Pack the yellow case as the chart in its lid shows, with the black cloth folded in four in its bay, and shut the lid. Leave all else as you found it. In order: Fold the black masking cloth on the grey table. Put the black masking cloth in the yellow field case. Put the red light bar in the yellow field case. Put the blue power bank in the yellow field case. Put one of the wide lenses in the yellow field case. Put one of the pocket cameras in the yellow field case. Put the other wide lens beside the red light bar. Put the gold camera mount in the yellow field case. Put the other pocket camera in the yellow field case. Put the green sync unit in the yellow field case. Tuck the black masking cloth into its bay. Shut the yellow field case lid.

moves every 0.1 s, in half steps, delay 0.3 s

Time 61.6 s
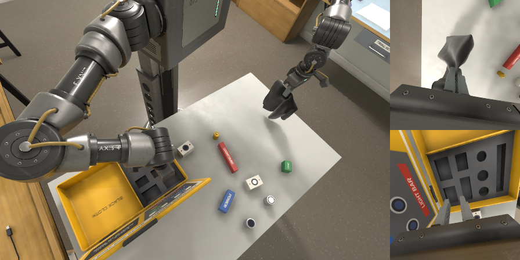C561 R483685302500600500442500582024e433587282 L614661385500600500418500443003e632570439

L418428542e480440510
L421434539
L435446531
L453462523
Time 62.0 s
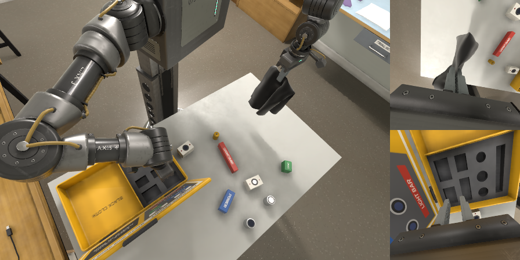C561 R483684302501600500442500582024e433587282 L597642391501600499418500443003e627553439

L476480514
hold
hold
hold
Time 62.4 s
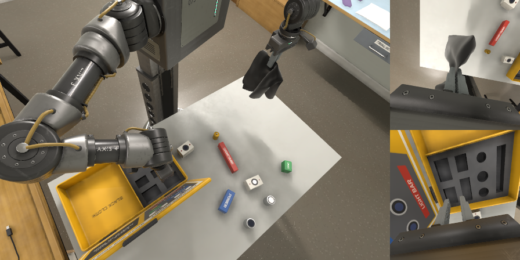C561 R483685302501600500442500582024e433587282 L585632396501600500418500443003e623543441

hold
hold
R498498501 L498498501
L498498501
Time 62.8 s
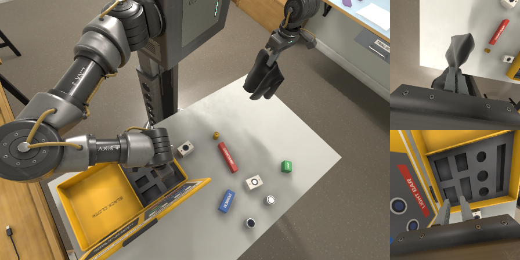C561 R483684302500600500442500582024e433587282 L585632397500600500418500443003e623542441

hold
hold
hold
B500500497
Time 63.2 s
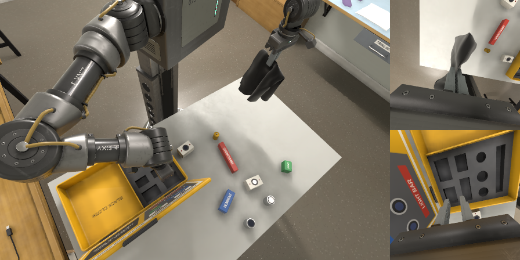C561 R483684302501600500442500582024e433587282 L584632397500600500418500443003e623542441

L500500500 B500500491
B500500484
B500500477
R496500500 B500500470
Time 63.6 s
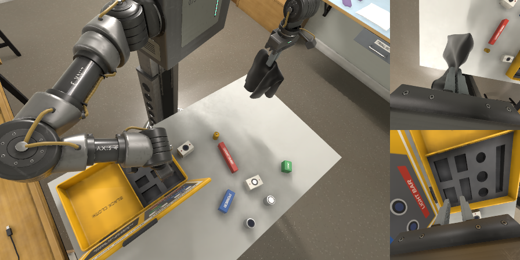C561 R482684302501600500443500582024e432587282 L584632396500600500418500443003e623542441

L497500499 B500500464
B500500458
B500500453
B500500446
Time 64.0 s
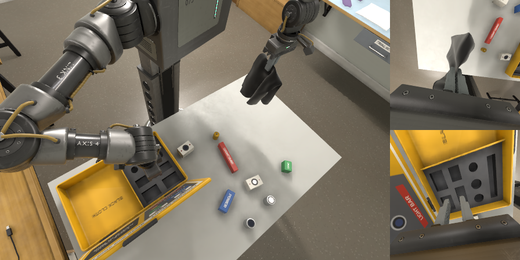C561 R472684303500600500449500586024e422587286 L581632389500600500413500450003e623542432

B500500442
R498500501 L497498499 B500500436
L497498499 B500500433
B500500429
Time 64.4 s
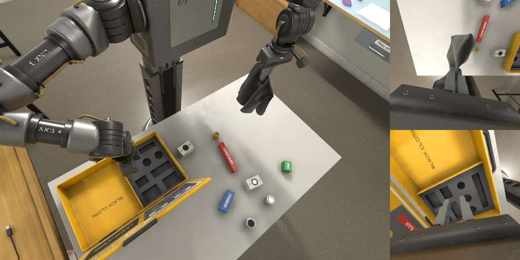C561 R452684307501600500463500593024e402587298 L573632375500600500407500464003e621542412

B500500426
B500500422
L500500500500502500500 B500500420
B500500417
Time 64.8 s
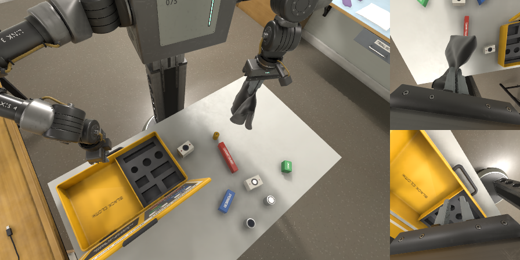C561 R426684318501600500483500599024e376587318 L559632359500600500401500484003e614542386

B500500418
B500500417
B500500416
B500500416
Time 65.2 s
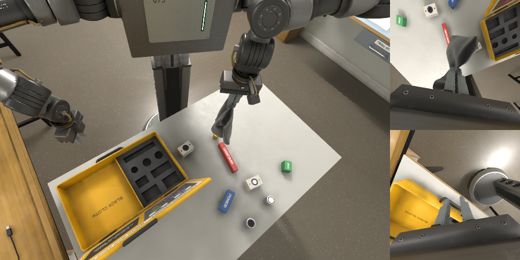C561 R400684337501600500508500600024e351587349 L538632344500600500400500509003e598542357

R499500503 B500500419
B500500420
B500500421
B500500424
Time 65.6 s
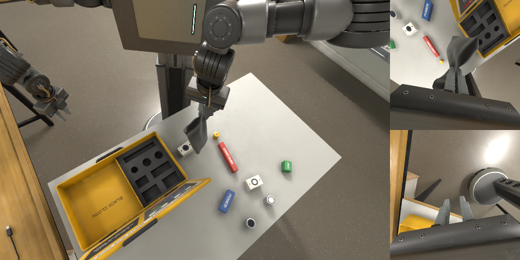C561 R378684363501600500533500595024e334587387 L514632334500600500406500534003e575542332

B500500427
B500500432
B500500437
R501498497 B500500441
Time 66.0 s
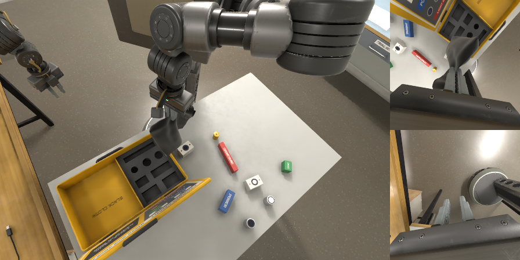C561 R364684391500600500554500584024e327587426 L489632331500600500417500556003e548542314

B500500445
L503500501 B500500451
R502500499 B500500456
B500500464
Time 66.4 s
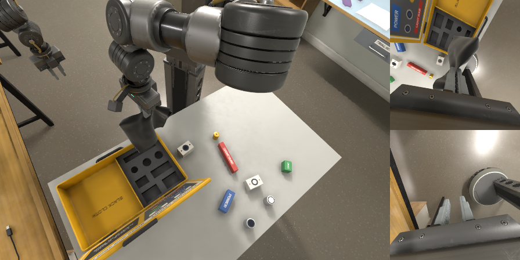C561 R358684416500600499569500572024e329587458 L470632333500600500429500570003e523542305

B500500469
B500500475
B500500482
R501500497 L504500498500498500500 B500500489
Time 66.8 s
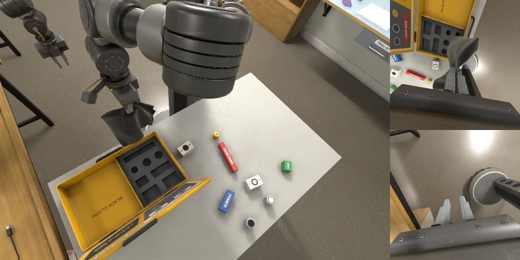C561 R357684432500600499578500563024e334587479 L457632337500600500438500579003e506542302

hold
hold
hold
L497506477 B500500500
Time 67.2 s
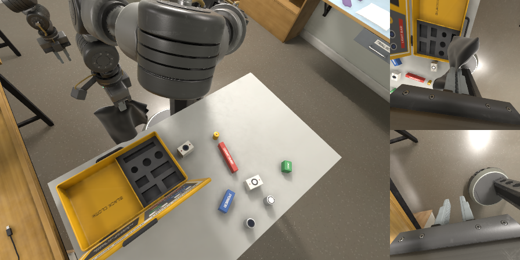C561 R357684438500600499581500559024e337587488 L453632338500600500442500581003e498542301

L492512454
L487518430e522502491
L483522410e523500493
L481524400e520516485
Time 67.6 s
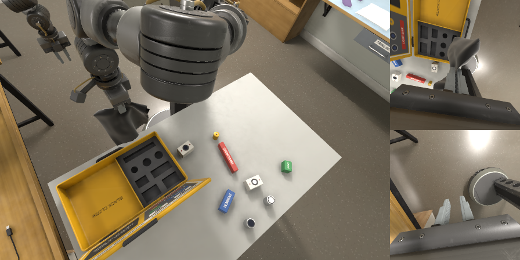C561 R357684438500600499581500559024e337587488 L453632337500600500442500581003e498543300

L483524399
L481524400
L481526400
L481526400
